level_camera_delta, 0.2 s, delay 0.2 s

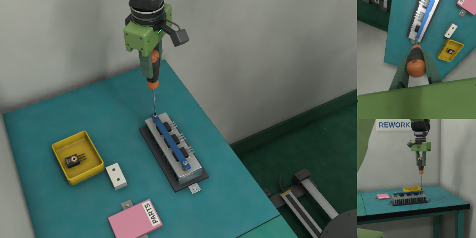R -62 554 609, 0 100 1, -43 0 -90, 31. Base. Camera 769, -1 76 65, 100 1 0

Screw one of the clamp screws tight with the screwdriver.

R500504499500528500470 B500500500
